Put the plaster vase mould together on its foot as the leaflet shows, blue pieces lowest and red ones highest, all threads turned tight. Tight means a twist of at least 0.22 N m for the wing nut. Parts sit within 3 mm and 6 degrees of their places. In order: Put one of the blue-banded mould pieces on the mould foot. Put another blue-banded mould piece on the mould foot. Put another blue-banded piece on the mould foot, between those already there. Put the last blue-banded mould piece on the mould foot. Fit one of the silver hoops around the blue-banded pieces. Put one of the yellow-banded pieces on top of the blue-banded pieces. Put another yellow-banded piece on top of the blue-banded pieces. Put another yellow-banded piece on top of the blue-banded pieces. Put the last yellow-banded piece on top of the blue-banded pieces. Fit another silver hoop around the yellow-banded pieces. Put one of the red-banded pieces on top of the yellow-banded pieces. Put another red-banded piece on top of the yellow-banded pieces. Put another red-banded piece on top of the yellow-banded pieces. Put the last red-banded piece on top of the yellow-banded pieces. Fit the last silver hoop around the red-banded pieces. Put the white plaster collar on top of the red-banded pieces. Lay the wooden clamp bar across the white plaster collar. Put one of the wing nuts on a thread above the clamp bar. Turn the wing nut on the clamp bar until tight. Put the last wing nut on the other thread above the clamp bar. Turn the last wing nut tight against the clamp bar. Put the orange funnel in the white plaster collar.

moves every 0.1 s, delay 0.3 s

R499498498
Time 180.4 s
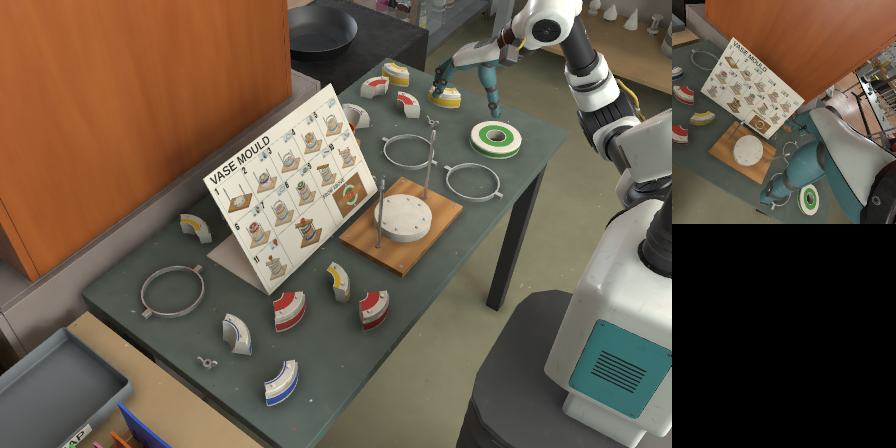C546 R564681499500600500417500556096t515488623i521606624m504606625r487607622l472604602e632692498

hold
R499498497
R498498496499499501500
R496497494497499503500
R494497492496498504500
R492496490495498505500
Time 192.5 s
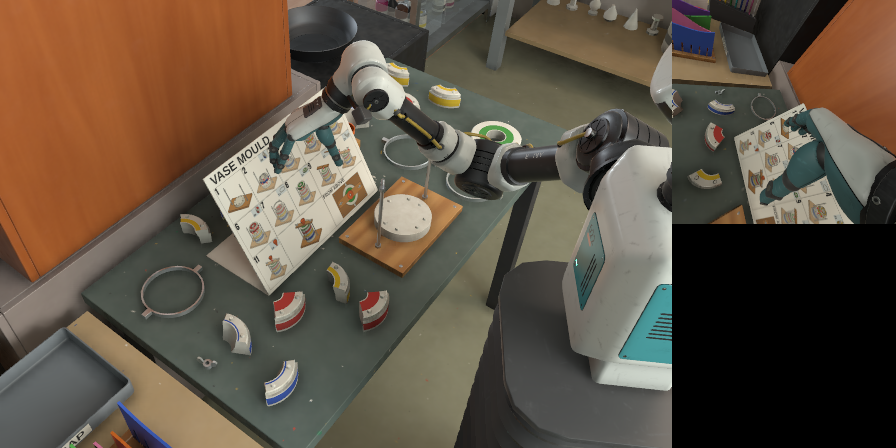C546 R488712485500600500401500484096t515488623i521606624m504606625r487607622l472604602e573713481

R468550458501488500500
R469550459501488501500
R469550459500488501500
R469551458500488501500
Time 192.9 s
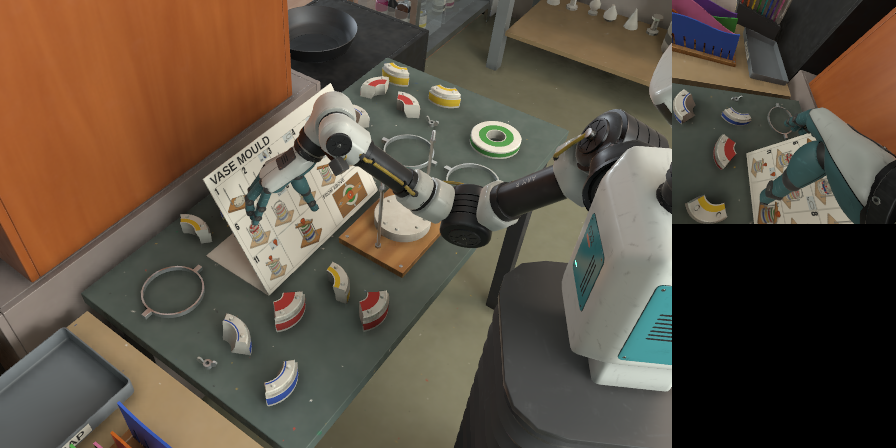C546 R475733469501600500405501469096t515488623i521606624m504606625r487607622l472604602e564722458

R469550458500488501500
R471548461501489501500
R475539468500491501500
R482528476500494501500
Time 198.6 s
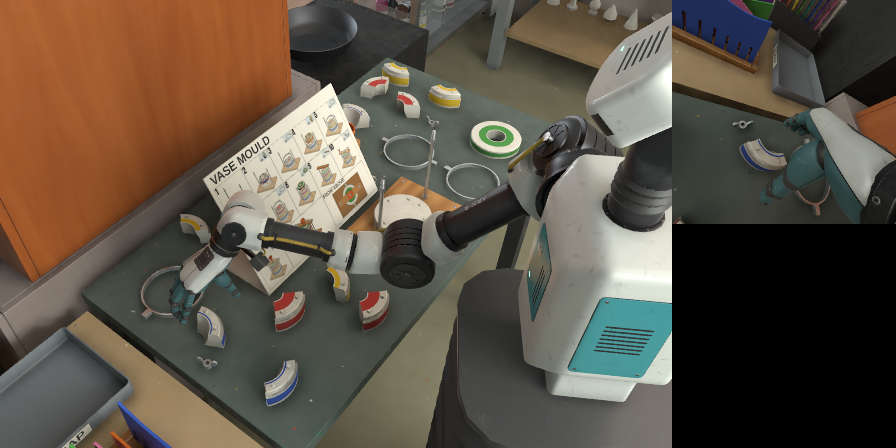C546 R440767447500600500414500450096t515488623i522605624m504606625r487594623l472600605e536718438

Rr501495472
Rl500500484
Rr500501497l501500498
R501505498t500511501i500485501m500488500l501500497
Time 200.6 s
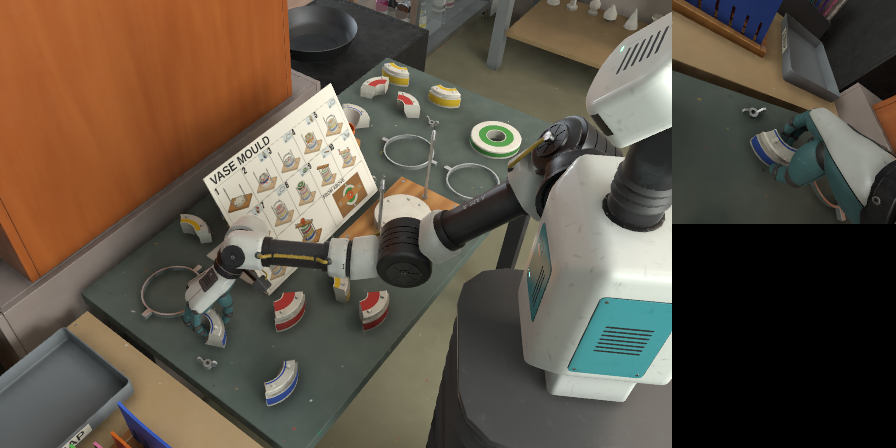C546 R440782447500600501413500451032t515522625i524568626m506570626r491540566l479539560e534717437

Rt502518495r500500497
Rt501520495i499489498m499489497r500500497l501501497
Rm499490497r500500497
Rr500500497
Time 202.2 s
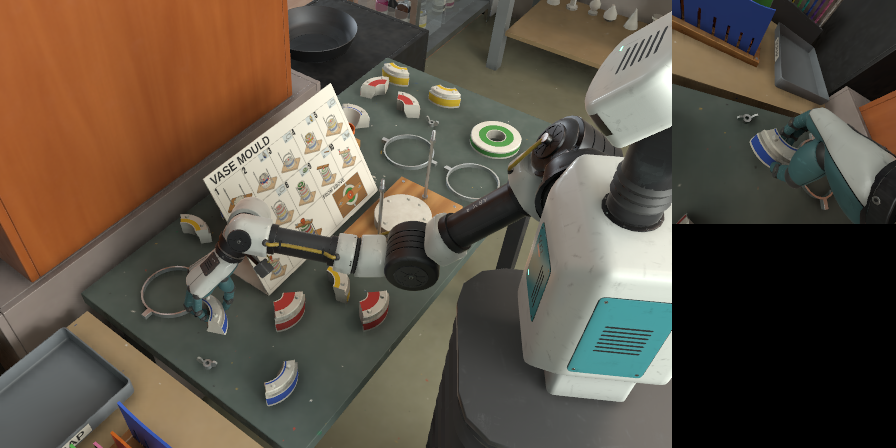C546 R443770448501600500412500453028t515525624i523568626m506568625r490541557l478541552e538720438

R547467534503510493500
R546468536504514494500
R542473541503519496500
R538479546501523497500
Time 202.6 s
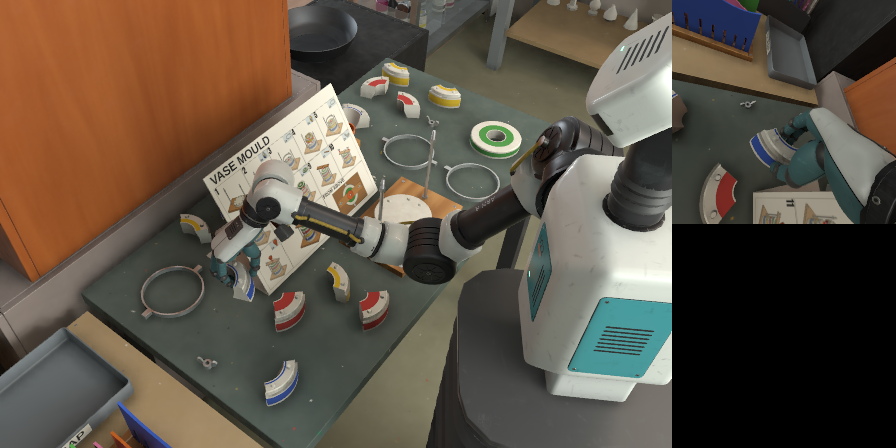C546 R461754461510599501407510465028t515525624i523567626m506568625r490542556l478542551e550726448

R534486551499525496500
R531490552498526496500
R525493545498522496500
R519494532498516497500
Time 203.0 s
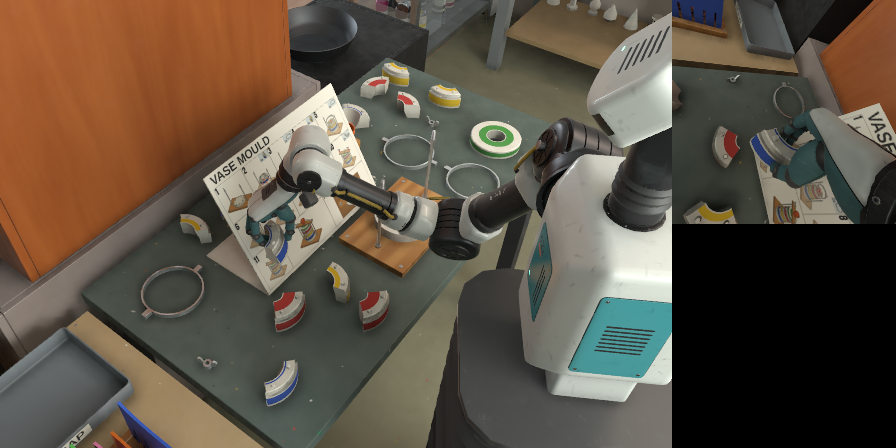C546 R477746479515599499401515494028t515525624i523567626m506568625r490542556l478542551e564725465

R510495516499508498500
R504497504
hold
hold
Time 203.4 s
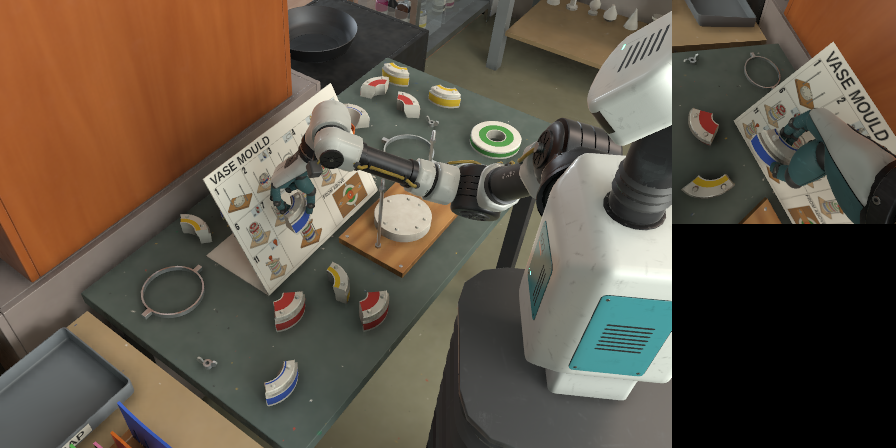C546 R484744493518598492403519516028t515525624i523567626m506568625r490542556l478542551e572720478

hold
hold
B497504500
R500498499 B492512500
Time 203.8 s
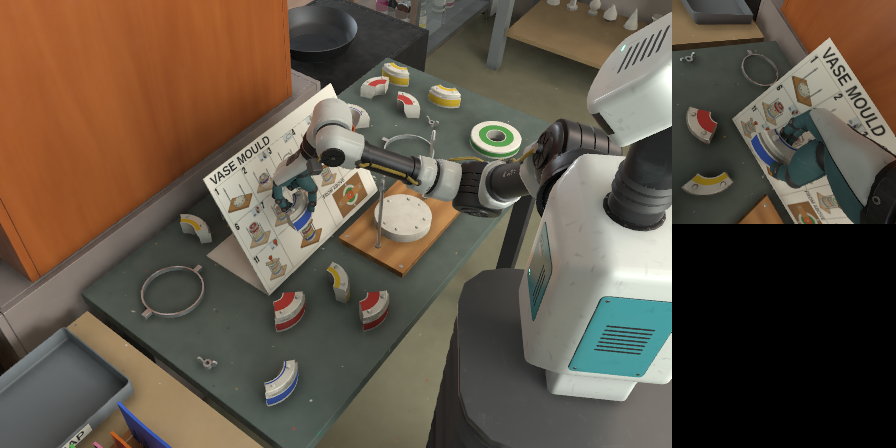C546 R485744493519598492403520516028t515525624i523567626m506568625r490542556l478542551e573719479

B486521500
B481529500
B477535499
B473541499
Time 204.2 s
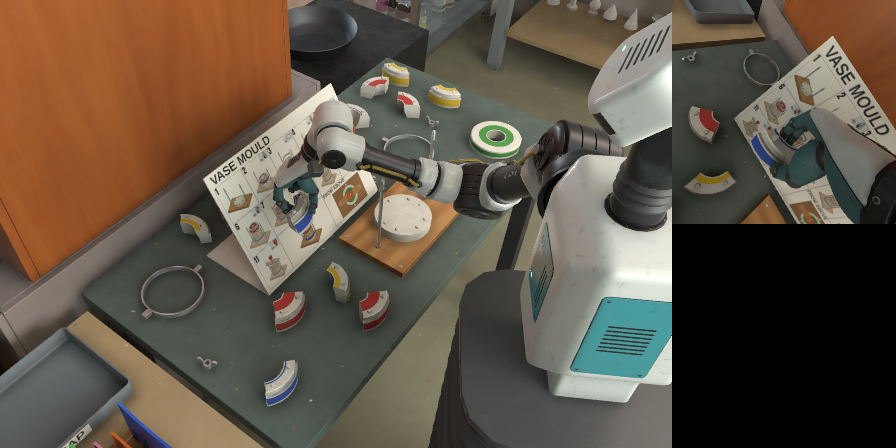C546 R486745490519598492403520516028t515525624i523568626m506568625r490542556l478542551e576719474

B470545499
B469547499
B468547499
B469546499
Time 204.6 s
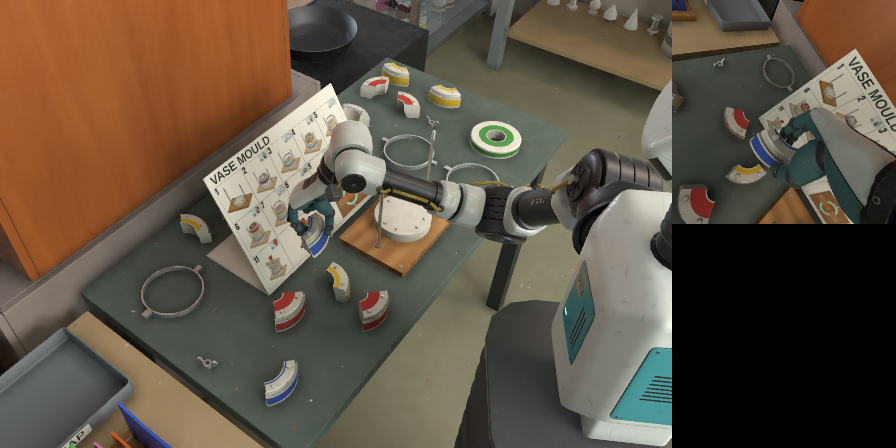C546 R495744474519598492403520517028t515525624i523567626m506568625r490542556l478542551e582719462

B470544500
B474540500
B477534499
B482527499
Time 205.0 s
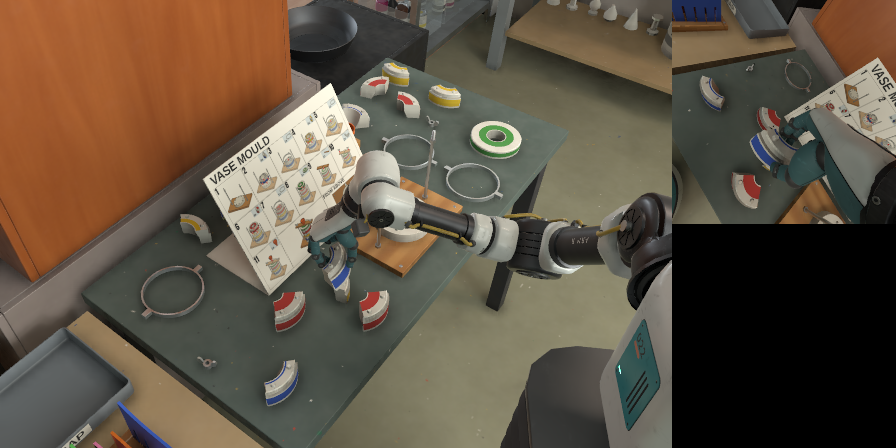C546 R507744451518598492403519517028t515525624i523567626m506568625r490542556l478542551e595719436

B487520500
B493511500
hold
hold
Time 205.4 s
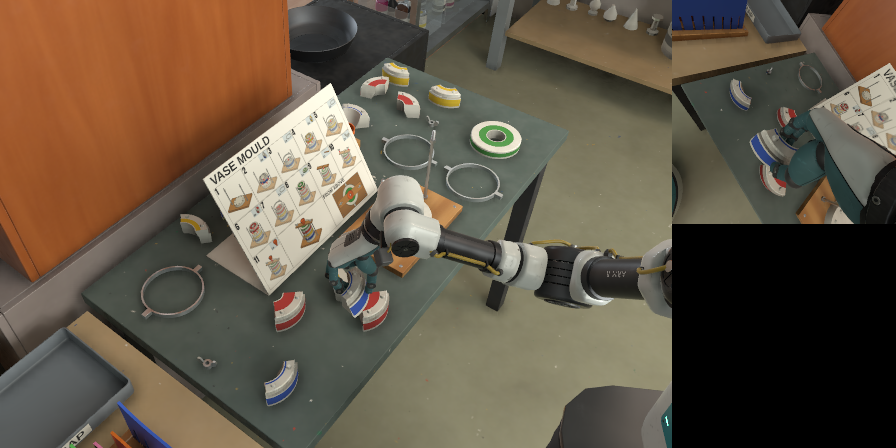C546 R514744438518598492403519517028t515525624i523567626m506568625r490542556l478542551e602718423

hold
hold
hold
hold
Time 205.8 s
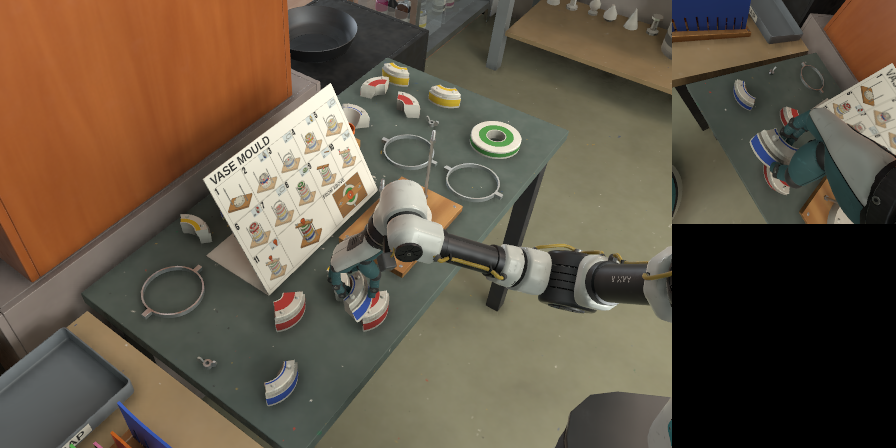C546 R514745438519598492403520517028t515525624i523567626m506568625r490542556l478542551e603718423

hold
hold
hold
R505499506501503501500
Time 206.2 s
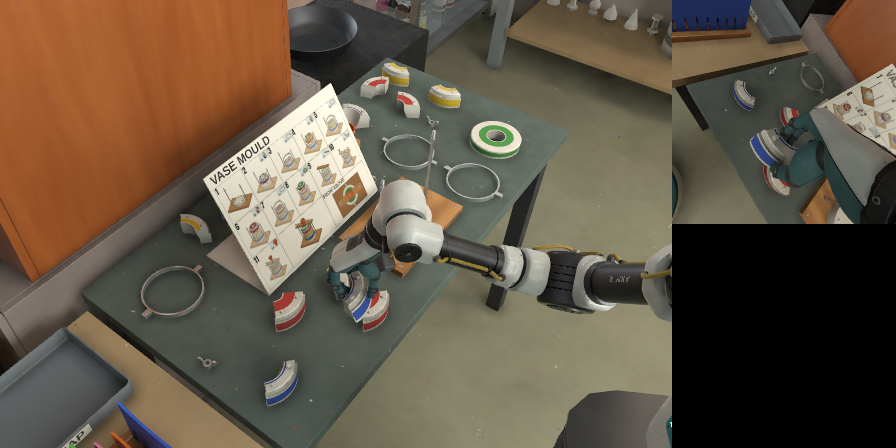C546 R514744437518598492403520517028t515525624i523567626m506568625r490542556l478542551e602719422

R511500514503507502500
R520504526505514502500
R527508534506519501500
R530515540507524499500
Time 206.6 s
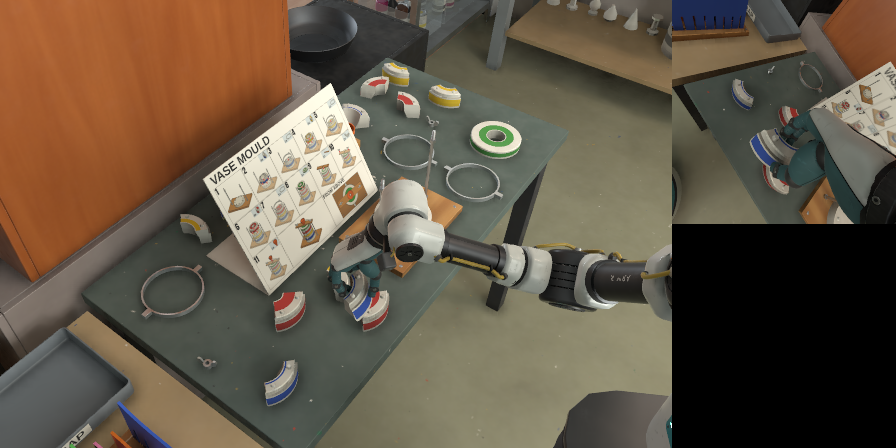C546 R516745440517598493404518521028t515525624i523568626m506568625r490542556l478542551e606717425

R529520541506526497500
R527519542505526497500m499492498r500501500
R526512544504524499500
R528503549505523502500
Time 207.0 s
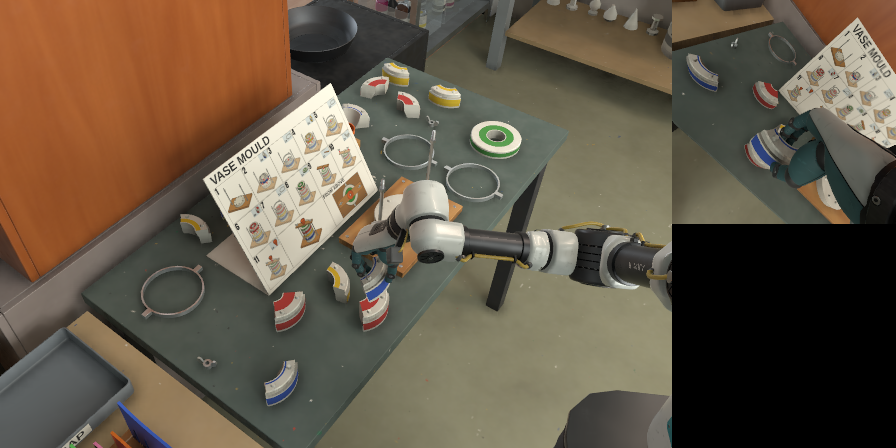C546 R527751455516599496415516551028t515525624i523567626m506568625r490542556l478542551e618712431

R530496554507523504500
R529491557508523506500
R526490558509523507500
R520490556509523507500
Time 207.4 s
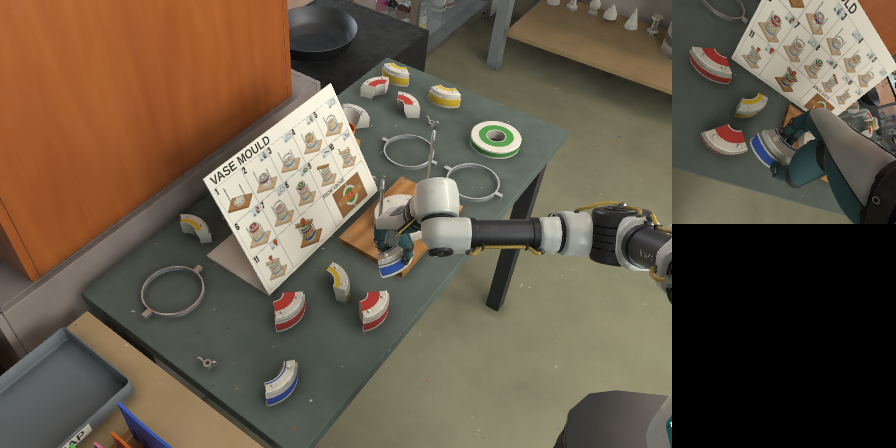C546 R537754475514599497436511576028t515525624i523568626m506568626r490543556l478542551e627701440

R514493553508524507500
R507498544505522507500
R502505533503518506500
R498511521502512504500
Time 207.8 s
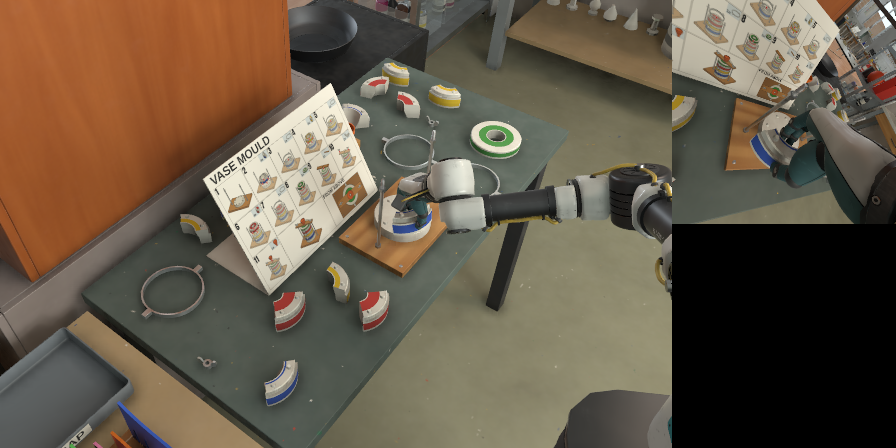C546 R545751496506600505460498591028t515525624i523568626m506568626r490543556l478542551e630691445

R497514510502508502500
R498510503
hold
hold
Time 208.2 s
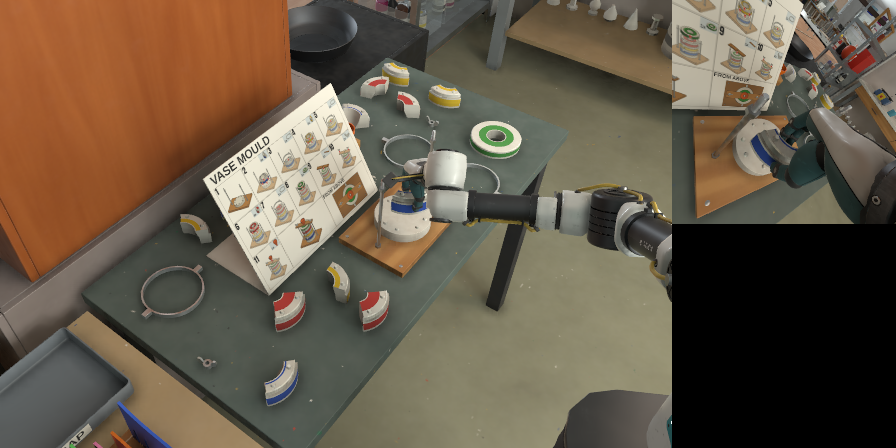C546 R546755510500600508482492598028t515525624i523567626m506568626r490543556l478542551e621702439

hold
hold
R499498498
hold
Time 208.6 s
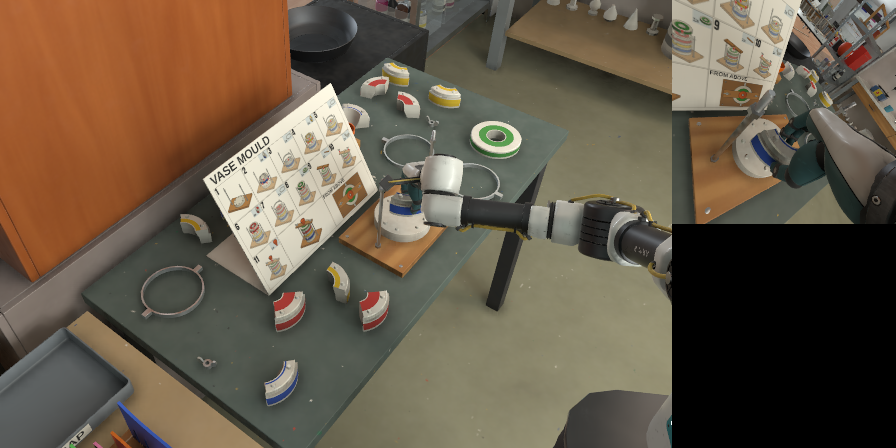C546 R546756510500600509483491598028t515525624i523567626m506568626r490543556l478542551e620704438

hold
R500498498
hold
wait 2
R501503498501500500500
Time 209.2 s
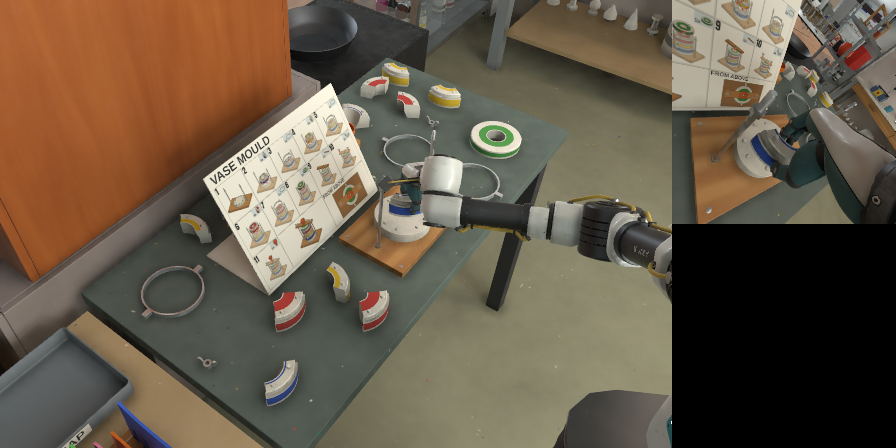C546 R545756510500600509483491598028t515525624i523567626m506568626r490543556l478542551e619704438

R501508498502500500500
R501514498
R500516499
R500518498
R500515498
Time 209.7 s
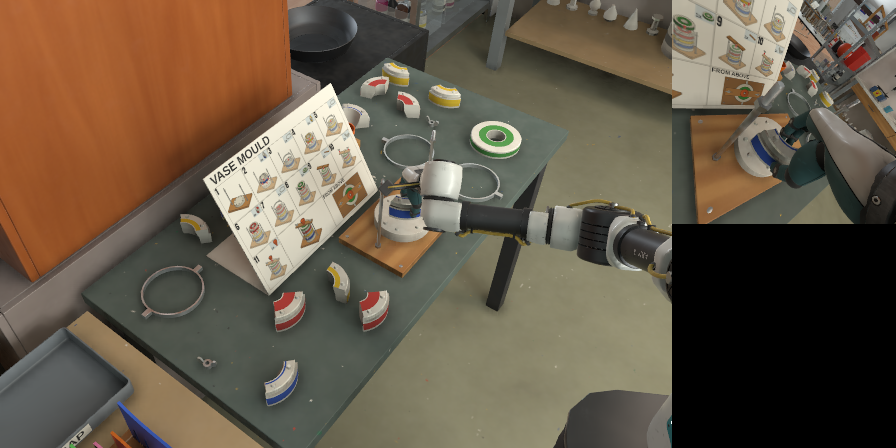C546 R545760510500599511483490598028t515525624i523567626m506568626r490543556l478542551e619707436

R500512499
R500508499
R500504499
R501502499
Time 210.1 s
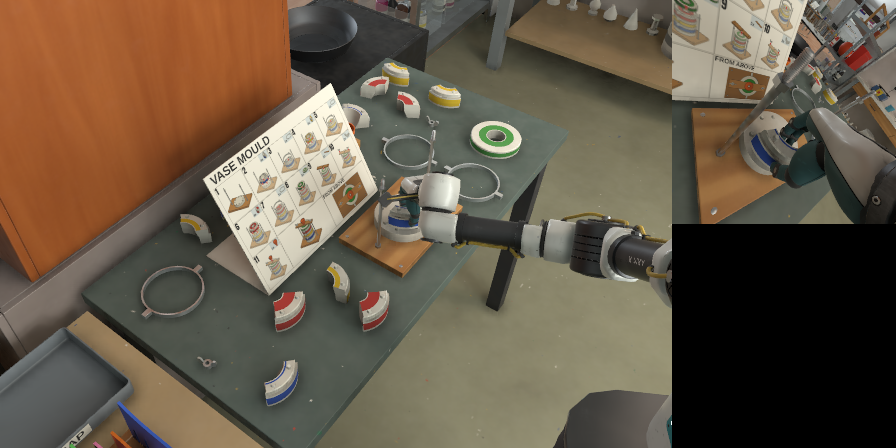C546 R545766509500599510483490598028t515525624i523567626m506568626r490543556l478542551e616710433

R501501498
R500502498
R500503499
R500503499
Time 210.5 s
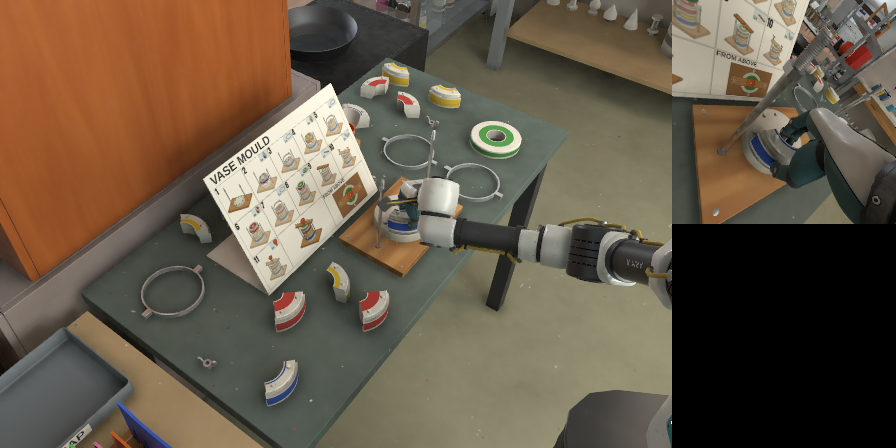C546 R545769510500599511483490598028t515525624i523567626m506568626r490543556l478542551e615712432

R500501499
R500500499
hold
hold
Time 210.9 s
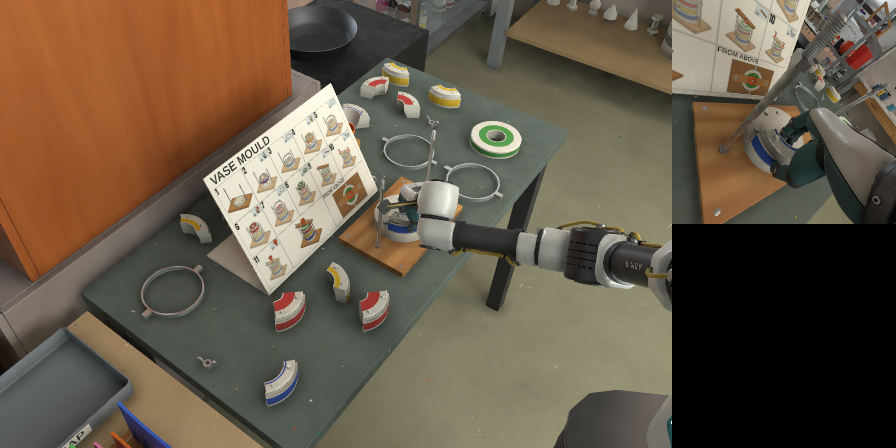C546 R545771510500599511483489598028t515525624i523567626m506568626r490543556l478542551e614713431

R500500499t500514497i500492498m500494498
Rt500505499i500497499m500498499
Rt500499500i500501500m500501500
Rt500497500i500503500m500504500
Rt500495500i500505500m500506500
Rt500493500i500509500m500509500r500499502l501498502
Rt500496500m500506500r500498506l500499503
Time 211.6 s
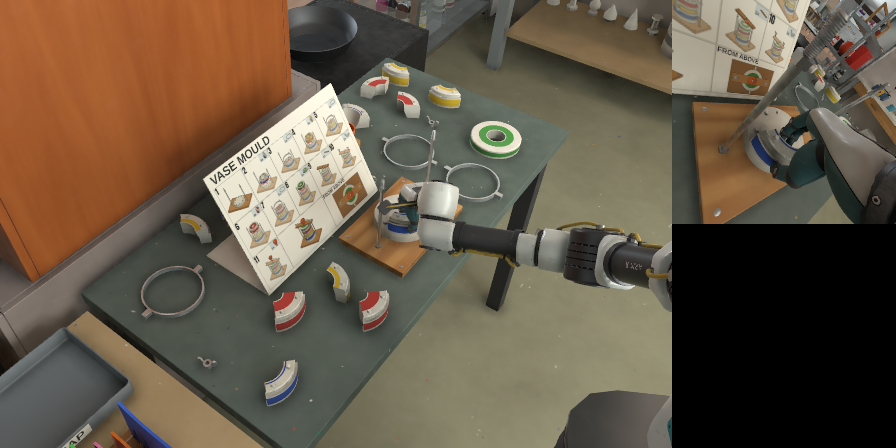C546 R545771510499599511483489598031t515523624i523568626m506568625r490543556l478542551e614713431

Ri500504500m500502500r500499505l501498506
R501498498i500500499r500499503l500499504
Ri500499500r500500502
Rr500500502l500500502
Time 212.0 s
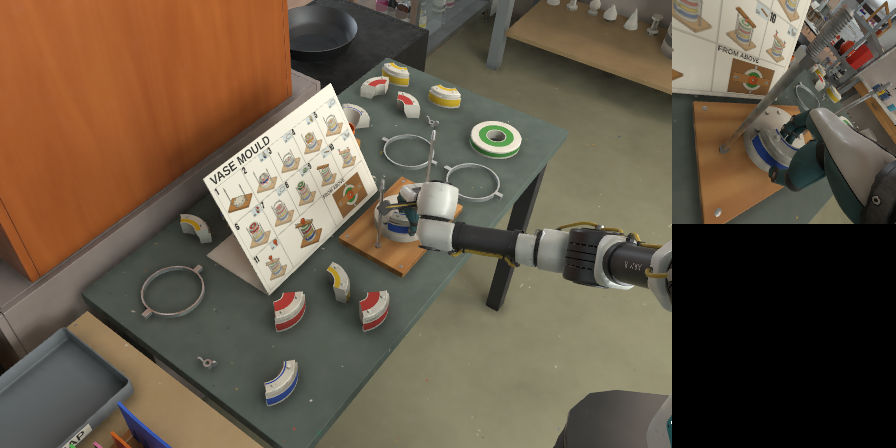C546 R545772510499599510483490598045t515517624i523576626m506577626r490542558l478540553e614713431

Rr500500502
Rr500500502
Rr500500502l501500502
Rr500500502
R500496499
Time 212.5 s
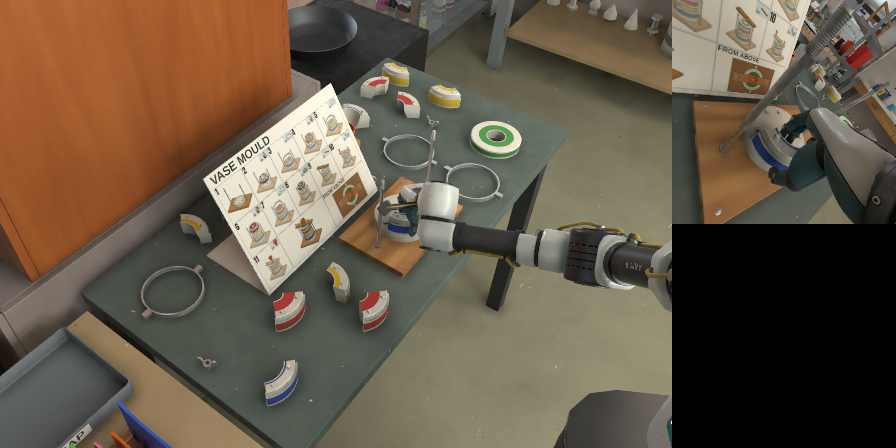C546 R545772509499599510483490598044t515517624i523576626m506576626r490541564l478539558e614713431

R500488499r500499501
R500477499t500498500i500502500m500503500
R500465499
R500456497500501500500m500502500
R497444493500502499500
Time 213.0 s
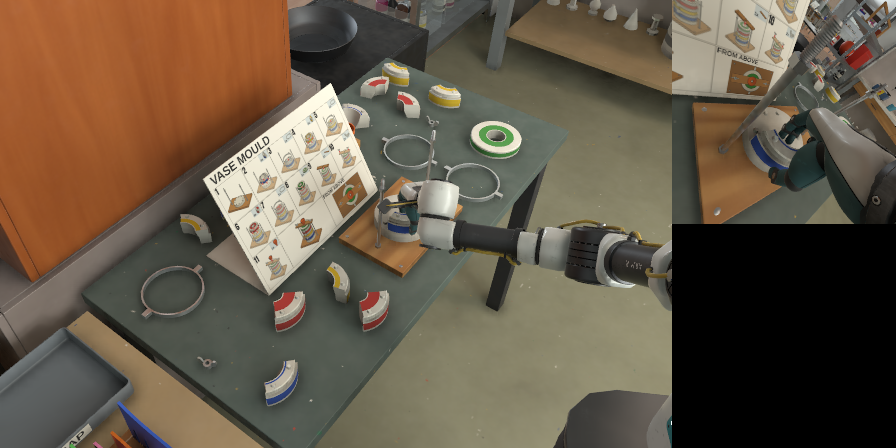C546 R545768510499599511484489598045t515517624i523577626m506576626r490540566l479539560e616711432

R493437487500503499500
R488435480499505498500
R485438475499506498500
R481448471499505498500
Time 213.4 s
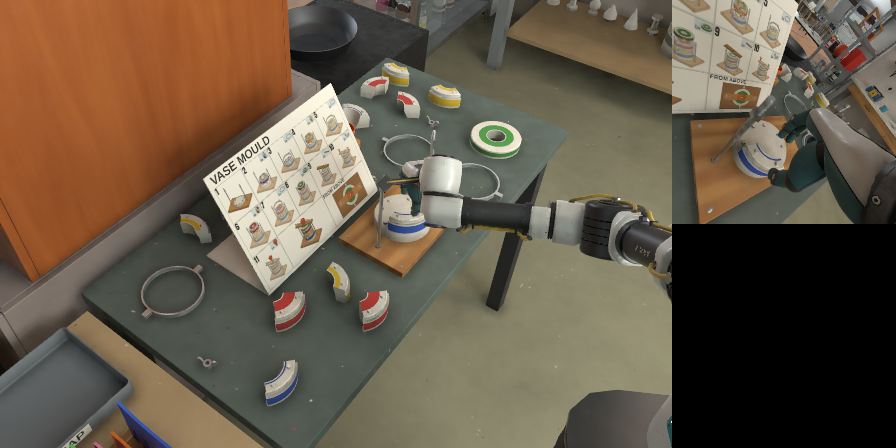C546 R544748507500599511486489598048t515515624i523578626m506579626r490540566l479539560e621700441

R479460469499503498500
R477475466498502498500
R476486465498500498500
R472500460498498499500
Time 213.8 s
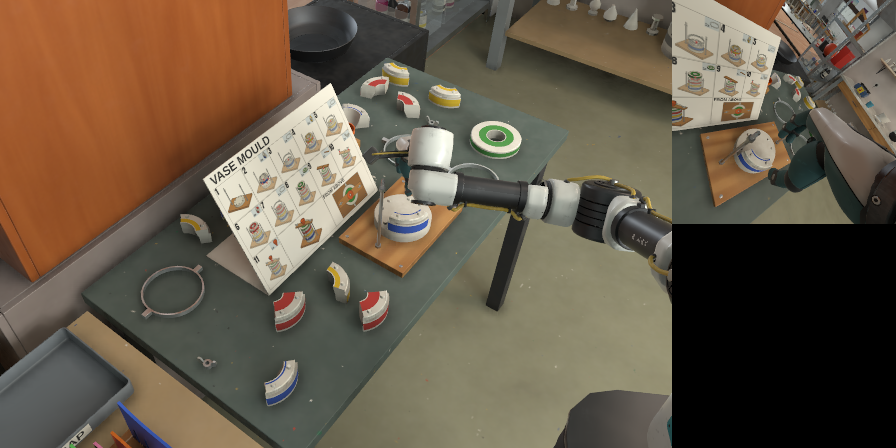C546 R537727497503599510492490599048t515515624i523578626m506579626r490540566l479539560e613699441

R468510455499496499500
R463519451498496500500
R461523450498496501500
R459523448498498502500
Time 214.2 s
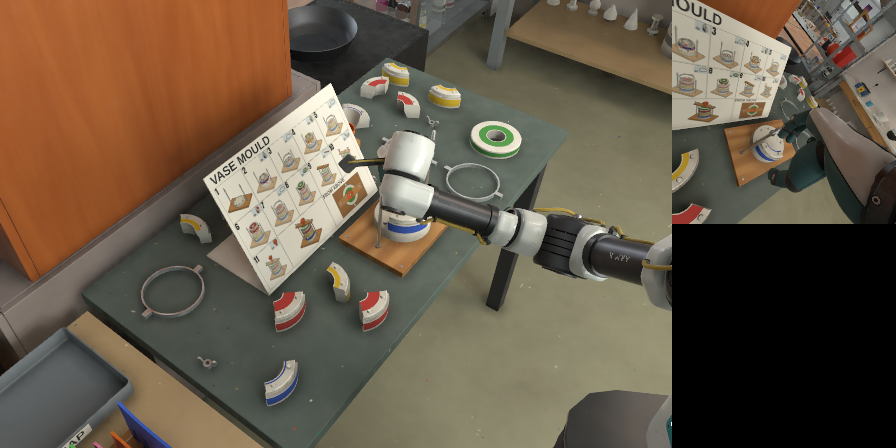C546 R526726481505600508490493599048t515515624i523578626m506579626r490540566l479539560e597712428

R459520448499499502500
R459519447499496502500
R461522447499490502500
R464527447498482502500
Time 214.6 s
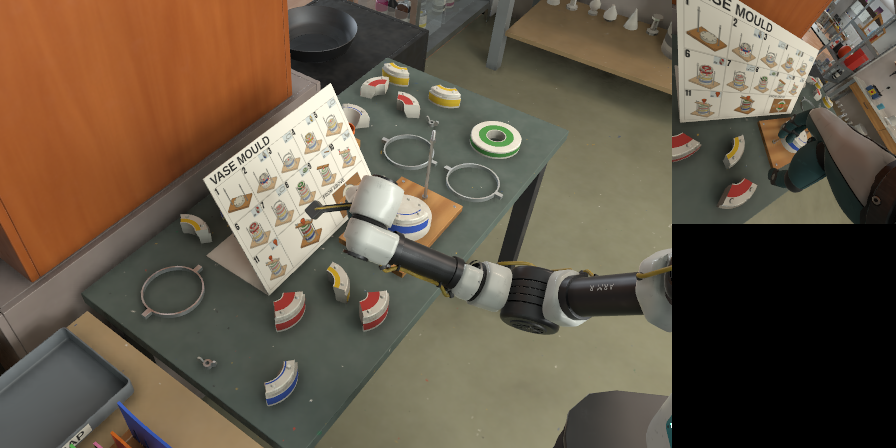C546 R510735461503600505487495599048t515515624i523578626m506579626r490540566l479539560e581720407

R468531448498476501500
R470535449498472501500
R471537449498470501500
R472537450498469500500
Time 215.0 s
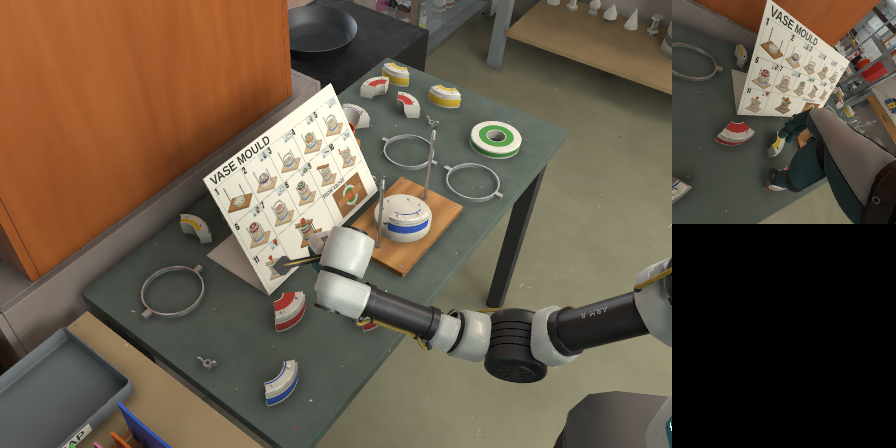C546 R495746440500600504466497594048t515515624i523578626m506579626r490540566l479539560e575724390

R473535452498469500500
R477527461498474500500
R484519472499482500500
R492509485500490500500
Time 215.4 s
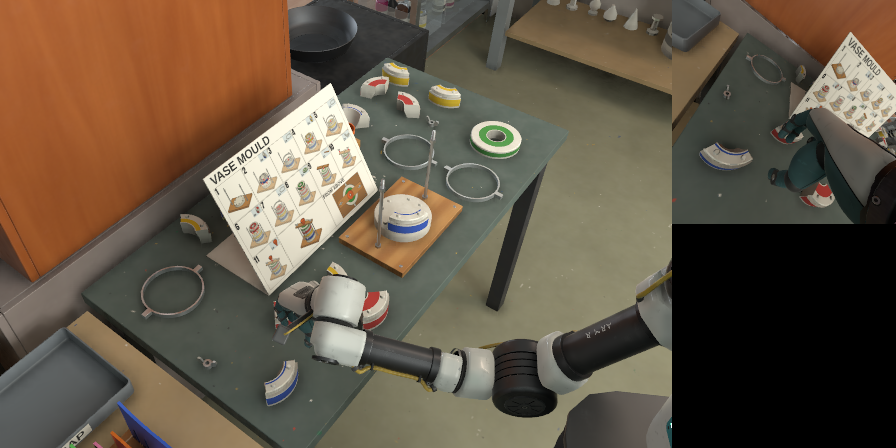C546 R483761420500600501430499572048t515515624i523578626m506579626r490540566l479539560e576726379

hold
R501498499
hold
hold
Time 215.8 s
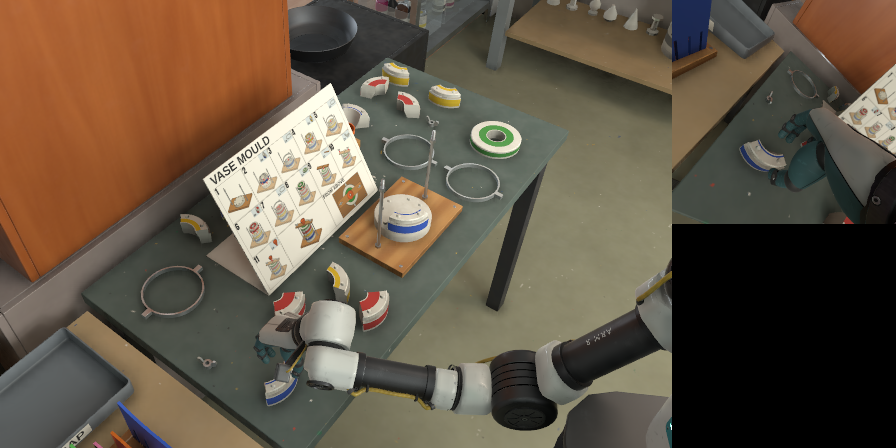C546 R478766413500600500419500559048t515515624i523578626m506579626r490540566l479539560e575726376

hold
hold
R502499500
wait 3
R500510499
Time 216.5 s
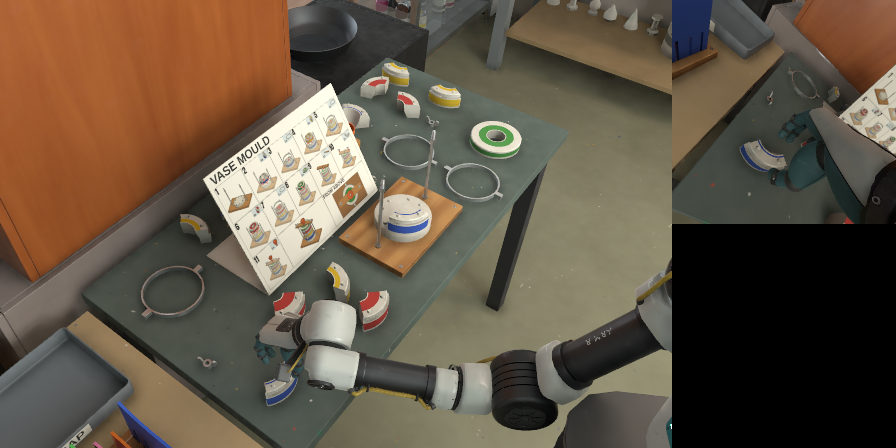C546 R479767413500600500419500559048t515515624i523578626m506579626r490540566l479539560e575726376

R500523498500500501500
R500530498
R500527498
R500521499
